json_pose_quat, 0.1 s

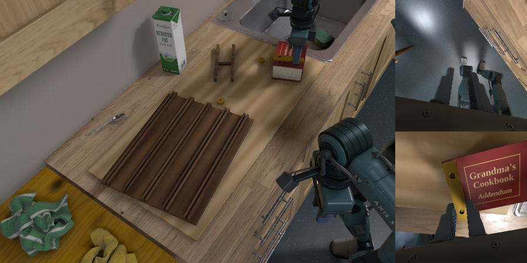R 339 -333 103, 0 -1 -100, -29 -96 0, 17. L 400 250 205, 1 0 -100, -1 -100 0, 24. Base. Camera 580 609 878, 7 -65 -76, -100 0 -8
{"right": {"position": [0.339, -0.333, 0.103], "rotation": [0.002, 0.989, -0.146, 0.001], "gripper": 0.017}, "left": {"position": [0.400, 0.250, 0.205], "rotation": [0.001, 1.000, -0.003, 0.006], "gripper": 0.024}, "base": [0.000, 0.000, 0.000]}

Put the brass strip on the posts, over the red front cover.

{"right": {"position": [0.339, -0.333, 0.096], "rotation": [0.002, 0.989, -0.146, 0.002], "gripper": 0.010}}
